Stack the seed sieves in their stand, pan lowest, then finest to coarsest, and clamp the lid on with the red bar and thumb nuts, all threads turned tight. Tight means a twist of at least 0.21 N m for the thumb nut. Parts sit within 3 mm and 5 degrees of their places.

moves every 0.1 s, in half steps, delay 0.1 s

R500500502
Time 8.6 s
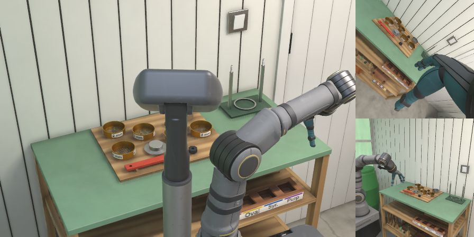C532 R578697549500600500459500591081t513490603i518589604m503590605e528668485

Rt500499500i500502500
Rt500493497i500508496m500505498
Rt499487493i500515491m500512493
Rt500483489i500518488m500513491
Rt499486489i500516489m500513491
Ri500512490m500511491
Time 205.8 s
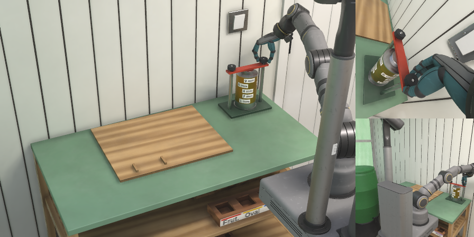C532 R578724716500600500409500541025t513520605i518558606m503557606e608684630

R502500500500598500500t501506498i500494498m500498498e454414422
R502500498500622498500t502512497i499492497m500498498
R504500499500632500500t503516496i499490497m500496498
R504500501500632500500
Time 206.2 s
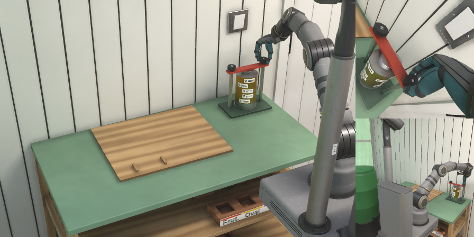C532 R578725716500600499454501589024t512520605i518557606m503557606e598672617

R502498500502632500500t503513496i499488496m501495498
R502498500502632498500
R502496500503632497500
R502496500503624497500
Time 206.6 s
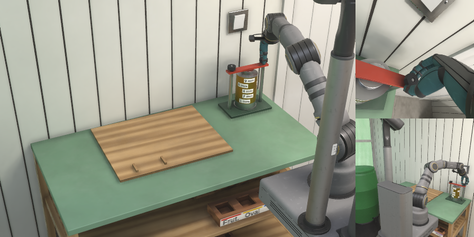C532 R578725716498600499522502598024t513521604i518557606m503556605e583676613

R500496500501612496500
R500496500500590498500
R500498498500556498500
Ri500490497
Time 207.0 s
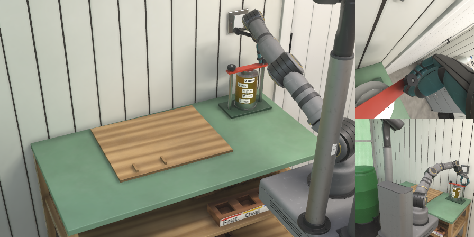C532 R578725716500600500578500563024t512520604i517556605m504556605e580691623

R500496498
hold
hold
hold
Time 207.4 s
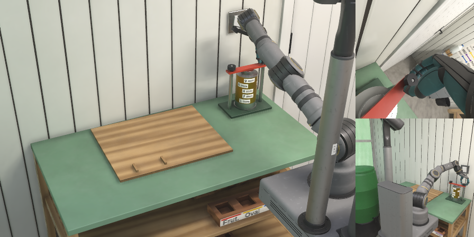C532 R578725716500600500579500561024t512520604i518556605m504556605e580692624

hold
hold
R500494498
Rt503514497
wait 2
R500494498500498500500t502509498i499493498m500498499
R500494498500494500500t500501500i500499500m500499500
R500494498500484500500t500499500i500501500m500501500
R500496498500470500500t500498500i500501500m500501500
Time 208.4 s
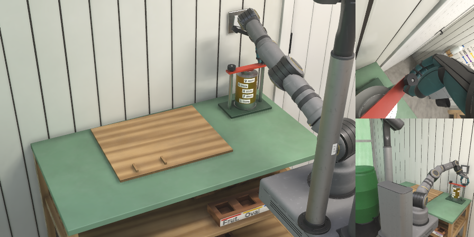C532 R578724716500600500578500563026t512519604i518558606m503557606e580691623

R500498500500436500500t500498500i500501500m500502500
R500500500500404500500t500497500i500502500m500502500
R500500498500380500500t500493500i500508499m500508499e541408446
R502502498500370502500t500495500i500507499
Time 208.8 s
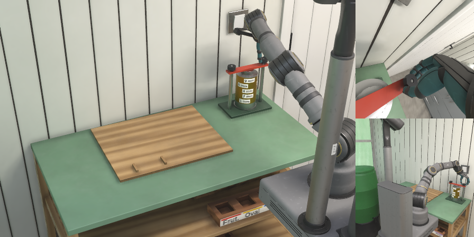C532 R577724716500600499538501593034t512515604i518562606m503561606e581678614

R502502498502368502500i500504500m500505500
R502498500502368502500
R500496500503368503500
R502494502503368503500
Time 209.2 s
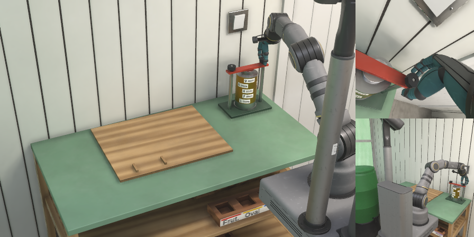C532 R577725716501600498470502595041t512513604i518566606m503566605e597671616

R502496502502380502500
R503496503501392504500
R504498501499410504500
R506500499499440504500
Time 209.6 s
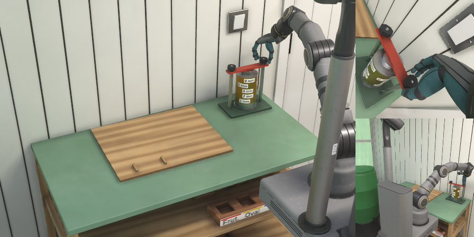C532 R577724716501600500415501553041t512513604i518566606m503566605e607683629

hold
hold
hold
hold
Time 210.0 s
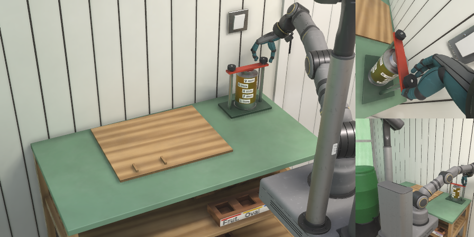C532 R578724716500600500406500535041t512513604i518566606m503566605e609689632

hold
hold
R500502500
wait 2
R502500500
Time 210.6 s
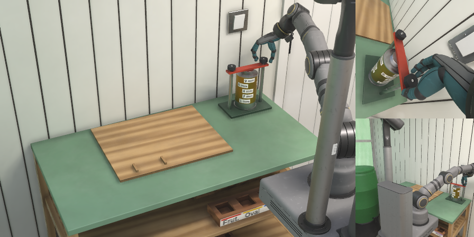C532 R578724716499600500407500536041t512513604i518566606m503566605e609689632

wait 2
Rt500502500i500499500m500499500
R500500500500502500500t500507500i500493500m500493500
R500500500500506500500t500513500i500488500m500488500
R500498500500516500500t500512500i500487500m500487500
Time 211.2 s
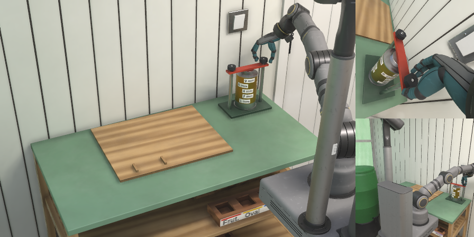C532 R578725716500600500407500537029t512518605i518560606m503560606e609688632

R500498500500530500500t500501500i500494500m500496500
R500500502500564498500t501505498i499497498m500502498e469426444
R502500500500598498500t502511497i499495497m500500498
R502498500500622498500t502515496i499494497m500498498
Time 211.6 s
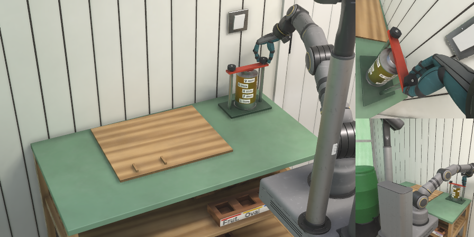C532 R577725716500600500419500558026t512518605i518557605m503557605e604677624

R502498500500632500500
R502498502500634500500t502514497i499491498m500496499
R502498502502634500500t502513497
R503496503502634498500
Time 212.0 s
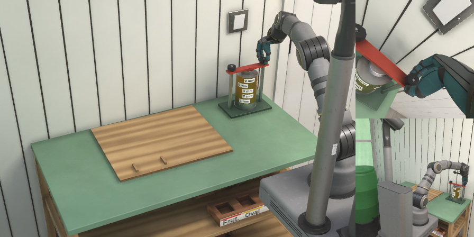C532 R578725716499600498493502600024t512521604i518558605m503557605e591672613

R503496503503632497500
R502494502503620497500
R502494502503608497500t500509498i499493498m501498499
R502496500502590498500t501511497
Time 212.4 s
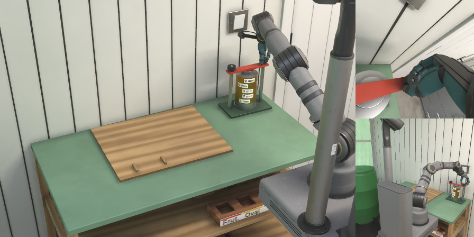C532 R578725716499600499556501583024t512520604i518557605m503557605e579684617

R504498499500560498500t502512497i500492498m500497499
Rt502514497m500496499
hold
R502498498
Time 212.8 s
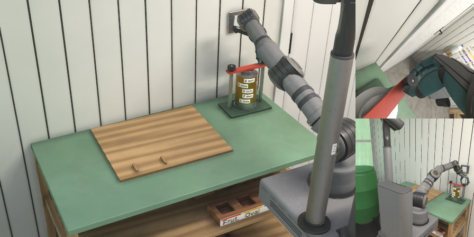C532 R578725716500600500580499559024t512520604i519557605m503557605e581693625

Ri499492498
R502498500500500502500
hold
hold
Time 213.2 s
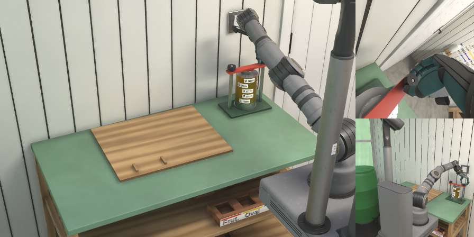C532 R578725716500600500581500559024t512520604i519557605m503557605e581693625

R502498498500498500500t501508498i499495499m500498499
R502498498500494500500t500502500i500499500m500499500
R502498498500484500500t500499500i500501500m500501500
R502498500500470500500t500499500i500501500m500501500
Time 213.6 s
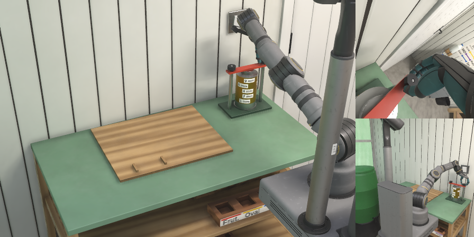C532 R578725716500600500579500561026t512519605i519557605m503557605e580691623

R502498500500436500500t500499500i500502500m500502500e484438443
R502498500500402500500t499498500i500502500m500503500
R502500498500378500500t499495500i500507500m500507500
R503502497500368502500t499494499
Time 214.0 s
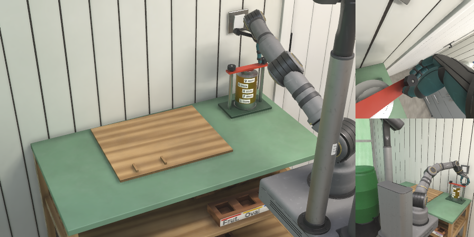C532 R578724717500600499548501588031t513516605i519560605m503560605e581679614

R500502498500366502500t500496500
R498496500502366502500t500499500i499502500m500502500
R498494502503366503500
R500492502503368503500
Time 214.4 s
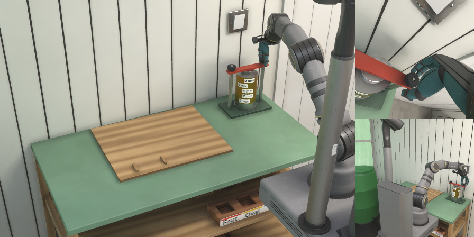C532 R578725716501600498470502596041t512512605i518565605m503566605e598671616

R502494502503380505500
R502494502501394504500
R502496500499408504500
R502498498500438502500
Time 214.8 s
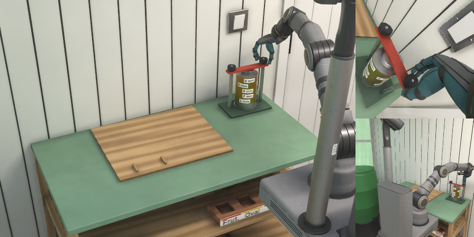C532 R577724716501600500416501554041t512512605i518566605m503566605e607683629

hold
hold
R500498498500498502500
R502500500
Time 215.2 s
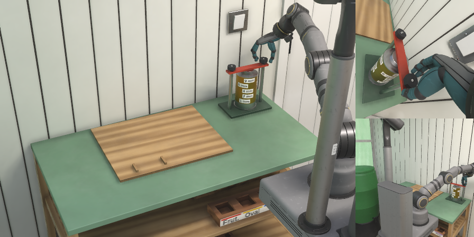C532 R578724716500600500407500536041t512512605i518566605m503566605e609689632

hold
hold
R500500500500502500500t500504500i500497500m500498500
R500500500500508500500t500509500i500491500m500492500
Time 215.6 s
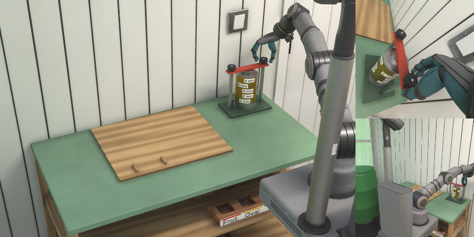C532 R578724716500600500407500536040t512513605i518565606m503566605e609689633

R500498500500516500500t500513500i500488500m500489500
R500498500500530500500t500512500i500487500m500489500
R500498500500564500500t500502499i500498499m500497500e472422442
R500500500500598500500t501506498i500496498m500502499
